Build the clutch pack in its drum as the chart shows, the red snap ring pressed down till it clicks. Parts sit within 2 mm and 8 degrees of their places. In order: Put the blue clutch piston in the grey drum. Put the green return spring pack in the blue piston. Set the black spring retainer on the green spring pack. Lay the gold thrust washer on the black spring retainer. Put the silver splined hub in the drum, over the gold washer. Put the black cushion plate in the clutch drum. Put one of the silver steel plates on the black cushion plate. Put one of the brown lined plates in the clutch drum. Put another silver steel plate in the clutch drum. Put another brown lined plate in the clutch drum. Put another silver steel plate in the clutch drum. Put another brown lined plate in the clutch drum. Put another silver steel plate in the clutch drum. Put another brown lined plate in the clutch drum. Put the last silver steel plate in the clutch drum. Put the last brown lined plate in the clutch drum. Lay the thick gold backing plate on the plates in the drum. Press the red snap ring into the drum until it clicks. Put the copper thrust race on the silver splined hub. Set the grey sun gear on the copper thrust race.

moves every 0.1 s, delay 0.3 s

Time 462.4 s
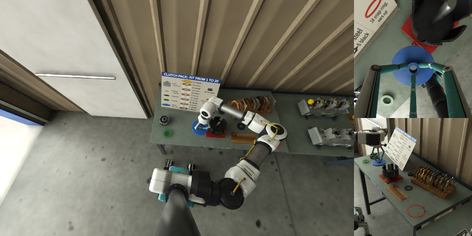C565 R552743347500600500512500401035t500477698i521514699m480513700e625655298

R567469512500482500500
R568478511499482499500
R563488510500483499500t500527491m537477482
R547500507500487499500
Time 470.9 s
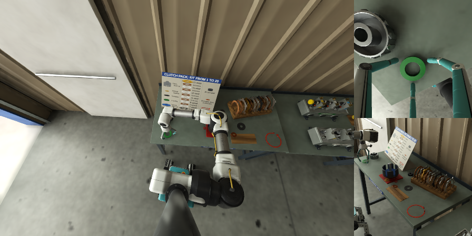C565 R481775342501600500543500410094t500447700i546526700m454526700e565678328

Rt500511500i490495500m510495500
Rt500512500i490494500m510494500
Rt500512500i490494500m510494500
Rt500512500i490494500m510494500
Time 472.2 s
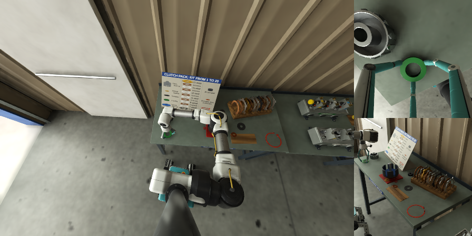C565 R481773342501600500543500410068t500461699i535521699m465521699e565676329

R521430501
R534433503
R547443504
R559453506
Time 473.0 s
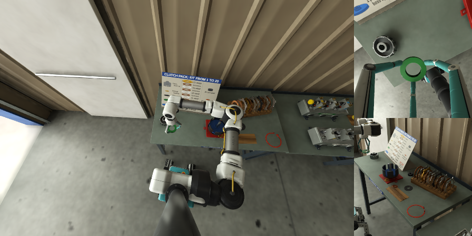C565 R497739343500600500543500410068t500461699i535521699m464521699e586657326

R575483507e562488462
R575484507e559492459
R575484507e555492457
R575484508
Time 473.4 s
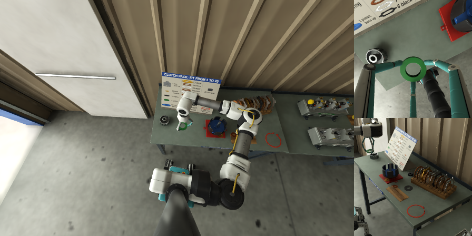C565 R515734346500600500543500410068t500461699i535521699m464521699e600654319

R575484508
R575484508
R575484507
R575484507
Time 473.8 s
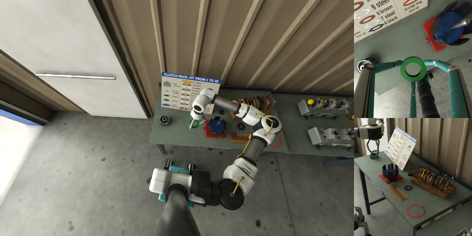C565 R538729348500600500543500410068t500461699i535521699m464521699e617651307

R575484507
R575484507
R569495506
R557515505e518506471
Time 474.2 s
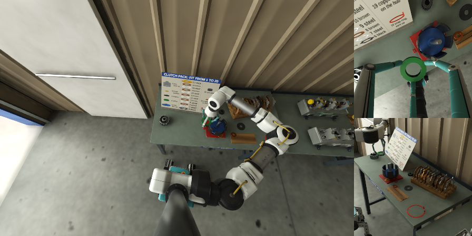C565 R564724351500600500543500410068t500461699i535521699m464521699e631650290

R540538504e511514480
R523557502e506519489
R511567501e502523496
R503571500
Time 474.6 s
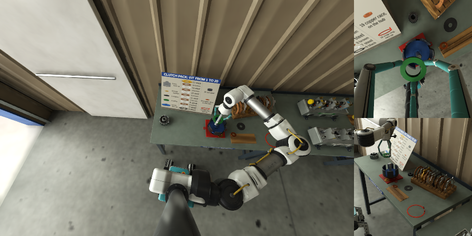C564 R584724353500600500543500410068t500461699i535521699m464521699e636651281

R500564499
R499552499
R498535499
Rm528484493
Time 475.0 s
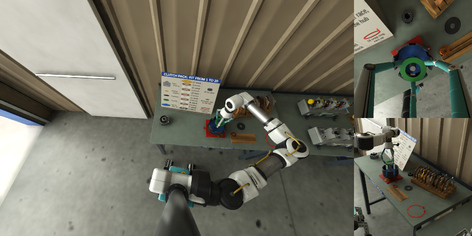C564 R588743354500600500543500410068t500461699i535521699m464521699e636657281

hold
R499502499
hold
hold
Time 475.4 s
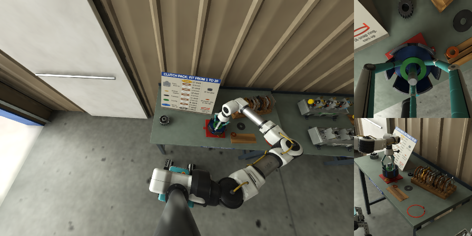C564 R588754353500600500543500410068t500461699i535521699m465521699e635661281

hold
R499500499
R499501500
R499503500500500499500
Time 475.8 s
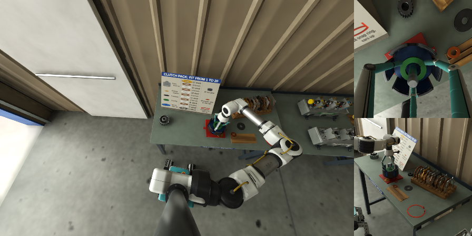C564 R588755354500600500543500410068t500461699i535521699m465521699e635661281

R499504500
R498507500
R498509500
R498510499
R499510499i472484492
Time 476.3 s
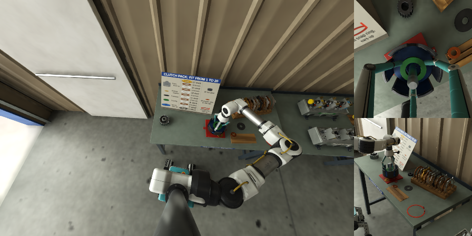C564 R588756354501600500543500410068t500461699i535521699m465521699e635662282

R499507499501500500500
hold
hold
hold
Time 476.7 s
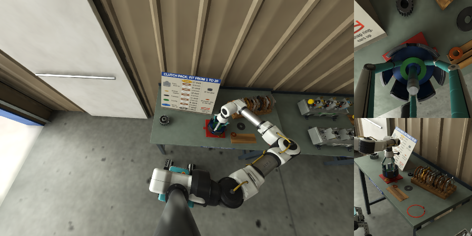C564 R588760354501600500543499410068t500461699i535521699m465521699e635663282

R498500500
Rt500515497i479488495m521487495
Rt500505499i493496499m507496499
Rt500499500i501500500m499500500
Rt500499500i501501500
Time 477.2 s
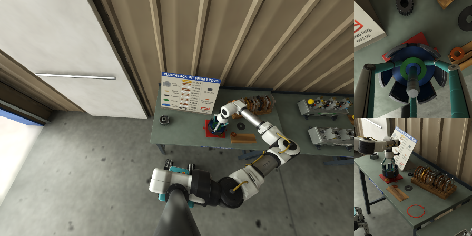C564 R588761354501600500543500410068t500461699i535521699m465522699e635663282

Rt500498500i501501500m498501500
Rt500498500i501501500m497501500
Rt500494500i504503500m494502500
Rt500492500i506503500m491504501
Rm490504501
Ri502501500m491504501
R499498499t500499501
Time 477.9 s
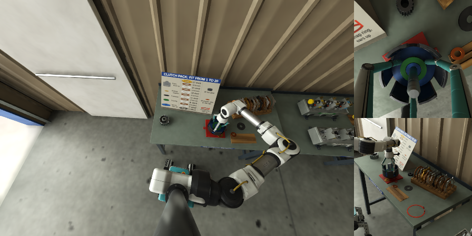C564 R588761354501600501543500410081t500453699i541524699m460524699e635663282

R499488499
R498475499
R498456499m501499500
R501442499t500498500i502501500m502499500
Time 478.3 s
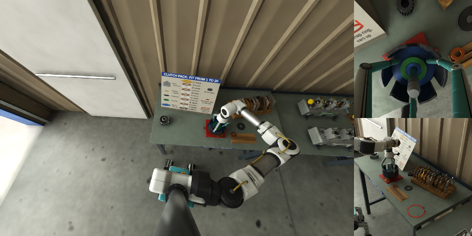C564 R588761354501600500543500410089t500450699i543525699m454527699e635663282

R513438500m503499500
R528442501m502499500e509477484
R545462503
R559482504
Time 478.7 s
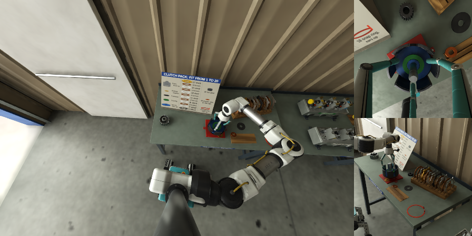C564 R589749354501600501543500410091t500449700i544526699m453527700e636660281

R568500505
R572509505
R573513505500500500500
R572516505500500500500
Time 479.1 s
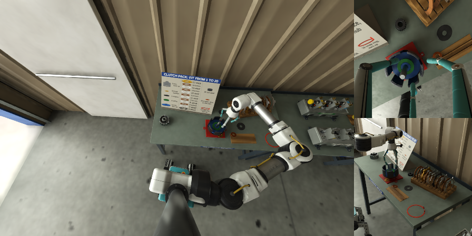C564 R602738355501600501543500410091t500448700i545526699m455526700e639655276

R571520505500500500500
R569526504
R563536504500500500500
R555545503
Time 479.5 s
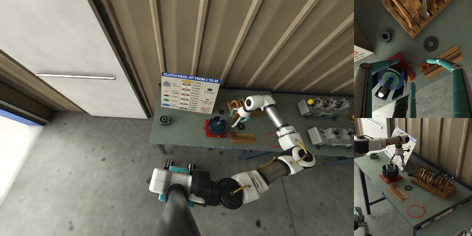C564 R626743357500600500543500410091t500448700i545526699m455526700e641657270

R543555502e493521514
R532560501
R520558501
R510550500
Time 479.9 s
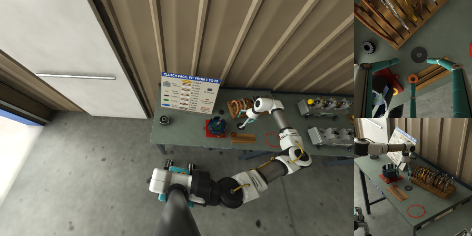C564 R644756359499600500543500410091t500448700i545526699m455526700e639662271

R504539499
R500527499
R499516499
hold
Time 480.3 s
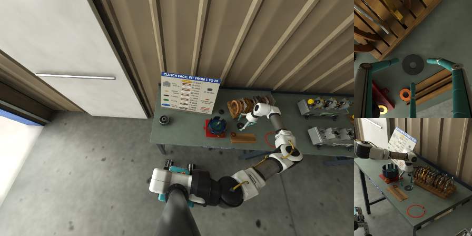C564 R649771359500600500543500410091t500448700i545526699m455526700e637667275

hold
hold
R498500500
R498498500t500503499i498498500m503498500
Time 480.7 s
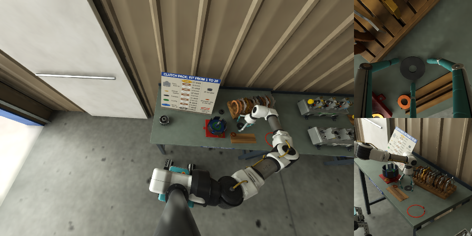C564 R650776359500600500543500410091t500448700i545526699m455527699e637670276

R498497500t500508499i493495500m507495500
R498497500t500512500i490493500m510493500
R498497499500500500500t500512500i490494500m510494500
Rt500512500i490494500m510494500
Rt500499500i490494500m505498500
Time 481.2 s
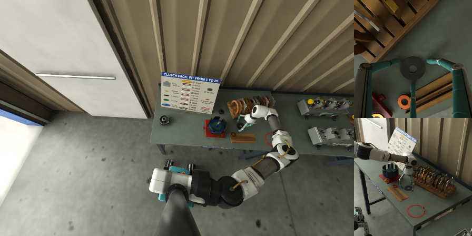C564 R650775359500600500543500410080t500454699i541523699m459524699e636670276

Rt500502500i497498500
Rt500509499i490495498m511494498
R498499500t500512498i489495497m512493497
R499495499t500510498i488494497m514493497
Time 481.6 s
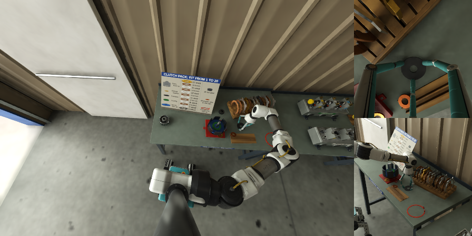C564 R650775359500600500543500410060t500462699i531517699m468518699e636670276

R499488499t500511498i486493497m515491497
R498476499t500512497i484492496m516490496
R495462499t500513497i483492496m518489496
R489448499t500510498i487493497m513493497
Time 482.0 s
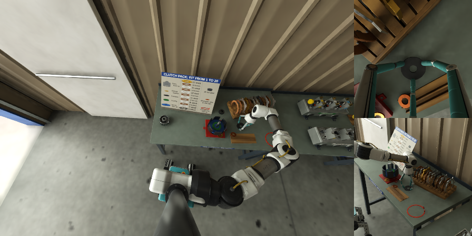C564 R649775359500600500543500410058t500466699i531516699m468519699e636669276

R483438498t500494503i509505504m492505504
R483448497
R487466497
hold
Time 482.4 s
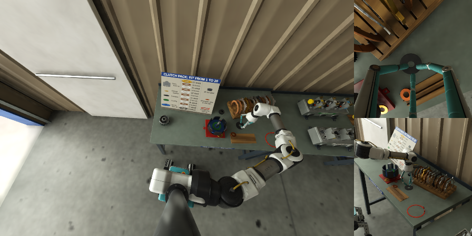C564 R648764359500600500543500410017t500482696i512507695m488507695e638664273

hold
hold
R499499499t500499500
R502500501t500493500i505503500m495503500
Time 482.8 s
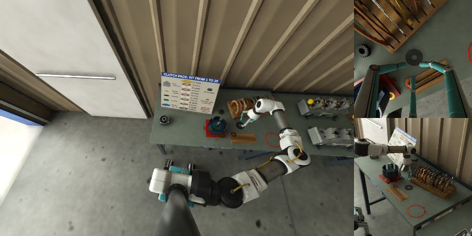C564 R645754359500600500543500410043t500472699i525514700m476514700e640661271

R505505502t500488500i510506500m490506500
R508523504t500485500i514508500m486508500
R508542505t500484500i515509500m485509500
R506553503t500488500i511506500m489506500
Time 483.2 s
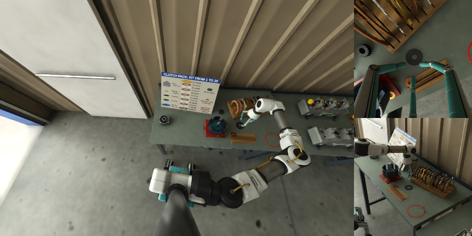C564 R645754359500600500543500410051t500467699i527516700m473516700e639661272

R504552502t500494500
R501541500
R500530499
R499518499
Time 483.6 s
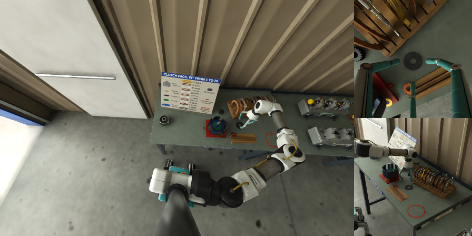C564 R648766361500600499543500410089t500449699i544525700m456525700e637667276

hold
hold
hold
hold
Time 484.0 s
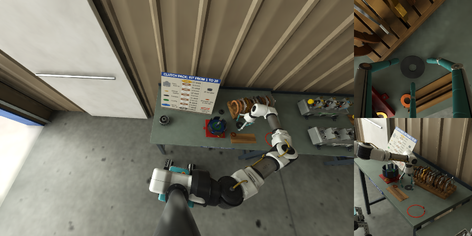C564 R648775361500600500543500410090t500448699i545526700m455526700e635671277

R499498500
R499497501t500503500i498499500m502499500
Rt500509500i493496500m507496500
Rt500512500i490494500m510494500
Rt500512500i490494500m510494500
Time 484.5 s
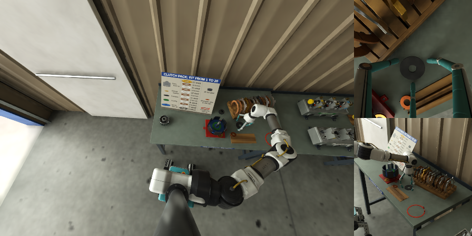C564 R648775361500600500543500410090t500448699i545526699m455526700e636671278

R498497499t500512500i490494500m511494500
Rt500498500i490494500m501500500
Rt500502499i496497499m505497499
Rt500509498i489494497m512493497
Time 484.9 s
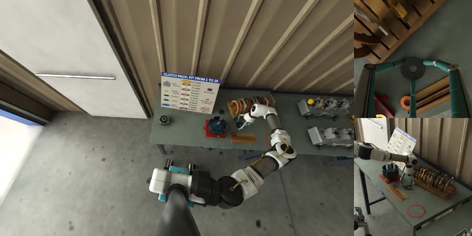C564 R648775361500600500543500410066t500461699i534520699m465520700e635671278

R498499499t500513498i489494497m514492497
R498494499t500512498i487494497m515492497
R499488499t500513498i485493497m517490497
R498476499t500513498i484492496m518489496
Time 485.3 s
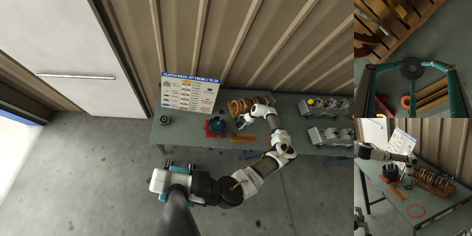C564 R648775361500600500543500410058t500465699i530516699m468519699e635671278

R496463499t500510499i485493497m516492497
R490449498t500494502i508505503m493505503
R487447497t500492503m489506504
R489461497
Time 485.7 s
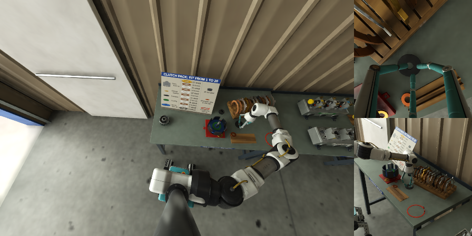C564 R648771361500600500544500410025t500478697i515509696m484509696e636669277

R493478497
hold
hold
hold
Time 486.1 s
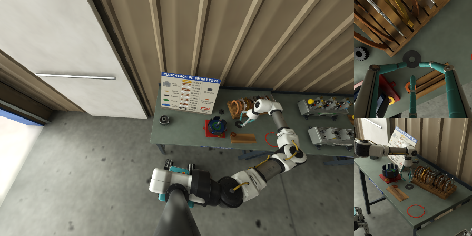C564 R645757361500600500544500410043t500472700i524514699m476514699e639663274

R499502500500496500500t500499500i501501501m499501500
R500507501500491500500t500493500i506503501m494504500
R500513502500484500500t500488500i511506500m489506500
R501517503500479500500t500485500i514508500m486508500
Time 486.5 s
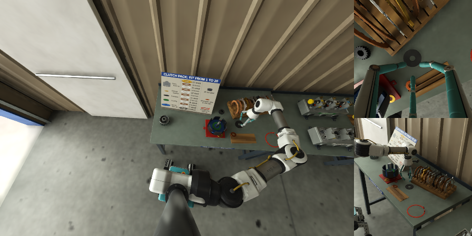C564 R645757361500600500544500410044t500471700i525514699m475514699e638663274

R500520504500476500500t500484500i515508500m485508500
R501522504500475500500i510506500m490506500
R501522504501475500500
R501523503501476500500
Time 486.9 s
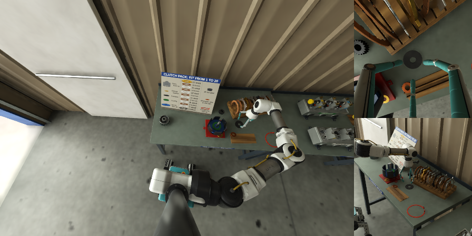C564 R645761362500600500557500418074t500456700i537522700m463521700e638664275

R500521503501480500500
R500521501500485499500
R499520501
R499518500
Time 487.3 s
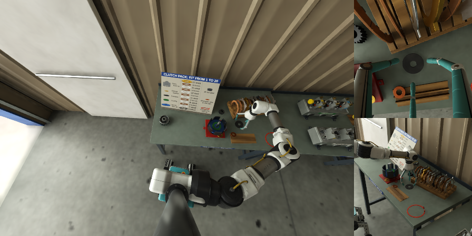C564 R646769363500600500578500437090t500449700i545526700m455526700e636669278

R499513499500498500500
hold
hold
hold
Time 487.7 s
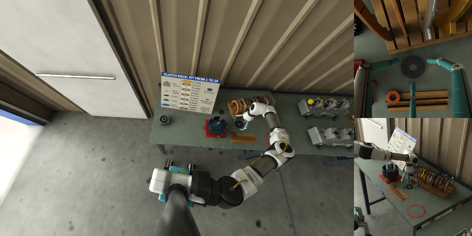C564 R647775363500600500582500443090t500449700i545526700m455526700e634672280

hold
R498499499i502500500
R498497499t500503500i498498500m503499500
Rt500508500i493495500m507496500
Rt500512500i490493500m510494500
Rt500512500i490494500m510494500
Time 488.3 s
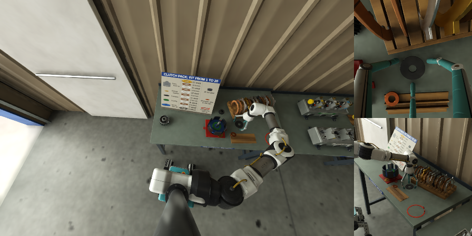C564 R647775364500600500583500444090t500449700i544526699m455526699e634672280

Rt500512500i490494500m510494500
Rt500499500i501500500m510494500
Rt500504499i495497499m505497499
Rt500509498i489494498m510494498
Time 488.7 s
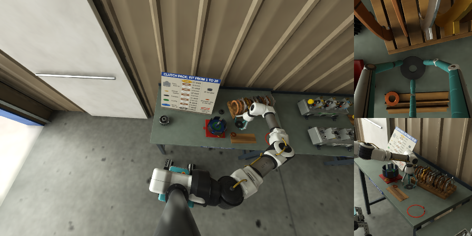C564 R647775364500600500583500444064t500463700i534520700m467519700e634672280

R499500500t500512498i486492498m511494497
Rt500511498i485492497m513493497
Rt500512498i484491497m514492497
Rt500513497i482490496m515491496
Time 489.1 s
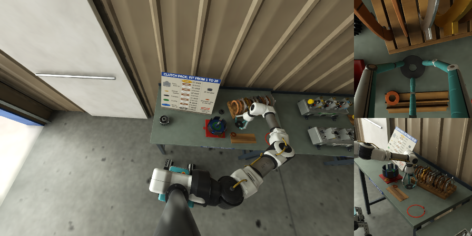C564 R647775364500600500583500444058t500465699i533519699m470517699e634672280

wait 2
R498499499
R498497499
R498493499
R498486499
R498473499
R496461498501501500500
R489447497500503500500
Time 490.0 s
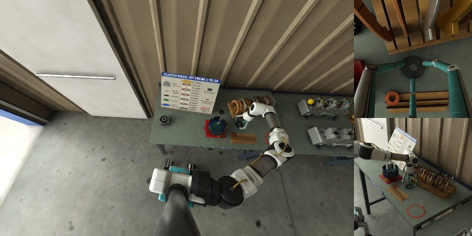C564 R646774364500600500583500444058t500465699i532519699m470517699e634671280

R480437495500505500500
R468434493500508500500
R456437491500511500500
R445446489500514500500e506479491
